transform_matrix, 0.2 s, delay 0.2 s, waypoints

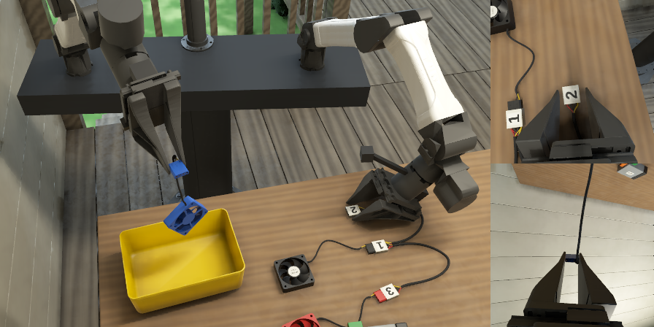R 643 1 300, 85 43 -30, -45 89 1, 20. L 520 328 14, 5 -56 -83, -100 -9 0, 40. Camera 1116 80 808, -68 3 -74, 4 100 0
right matrix: -0.273 -0.448 0.851 0.643 -0.123 0.894 0.431 0.001 -0.954 0.012 -0.299 0.300; gripper: 0.020
left matrix: 0.081 -0.996 0.048 0.520 -0.826 -0.094 -0.556 0.328 0.559 0.005 -0.829 0.014; gripper: 0.040

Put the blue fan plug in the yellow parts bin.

right matrix: -0.240 -0.455 0.858 0.664 -0.109 0.891 0.442 0.020 -0.965 0.013 -0.263 0.260; gripper: 0.010
left matrix: 0.083 -0.996 0.040 0.515 -0.825 -0.091 -0.558 0.328 0.559 0.013 -0.829 0.024
